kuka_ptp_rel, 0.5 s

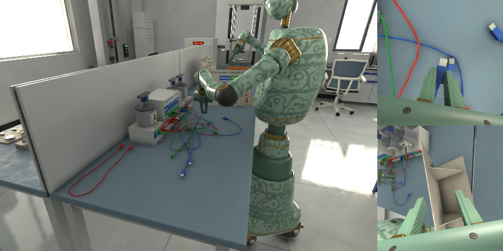R joints -15 68 51 106 -111 121 141, 353 -458 314, 35 55 -75, 26 -83 -49, 50. L joints 55 40 -65 109 100 -104 2, 415 133 77, -1 -23 -97, -100 3 1, 14. Torso joints 385. Base. Camera 148 1287 499, 27 -87 -40, -95 -30 1

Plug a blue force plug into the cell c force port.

L: PTP_REL {A1 2.10, A2 -8.58, A3 -2.92, A4 -2.68, A5 -9.87, A6 1.99, A7 33.26}
L: GRIP(0.4)
